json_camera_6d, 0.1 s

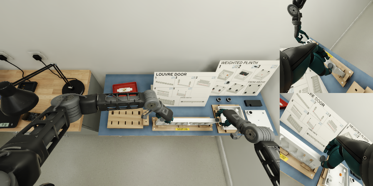R 485 160 739, 1 39 92, -8 -92 39, 32, tips 15 23 125, 23 70 125, 6 70 125, -10 40 66. L 138 156 738, -1 39 92, -93 -34 14, 32, tips 15 -23 125, 24 -70 125, 6 -70 125, -10 -40 66. Base. Head 16 67. Camera 1733, 0 -39 -92
{"right": {"position": [0.485, 0.160, 0.739], "rotation": [-0.997, 0.077, -0.018, -0.078, -0.917, 0.392], "gripper": 0.032, "thumb": [0.015, 0.023, 0.125], "index": [0.023, 0.070, 0.125], "middle": [0.006, 0.070, 0.125], "ring": [-0.010, 0.040, 0.066]}, "left": {"position": [0.138, 0.156, 0.738], "rotation": [-0.371, 0.855, -0.363, -0.929, -0.345, 0.136], "gripper": 0.032, "thumb": [0.015, -0.023, 0.125], "index": [0.024, -0.070, 0.125], "middle": [0.006, -0.070, 0.125], "ring": [-0.010, -0.040, 0.066]}, "base": [0.000, 0.000, 0.000], "head": [0.272, 1.170]}

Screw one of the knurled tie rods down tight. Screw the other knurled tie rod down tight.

{"right": {"position": [0.487, 0.158, 0.737], "rotation": [-0.931, 0.339, -0.137, -0.366, -0.860, 0.357], "gripper": 0.032, "thumb": [0.015, 0.023, 0.125], "index": [0.023, 0.069, 0.125], "middle": [0.005, 0.070, 0.126], "ring": [-0.010, 0.040, 0.067]}, "left": {"position": [0.138, 0.157, 0.738], "rotation": [-0.083, 0.918, -0.387, -0.997, -0.077, 0.032], "gripper": 0.032, "thumb": [0.015, -0.023, 0.124], "index": [0.023, -0.070, 0.125], "middle": [0.006, -0.070, 0.125], "ring": [-0.010, -0.040, 0.066]}, "base": [0.000, 0.000, 0.000], "head": [0.272, 1.170]}
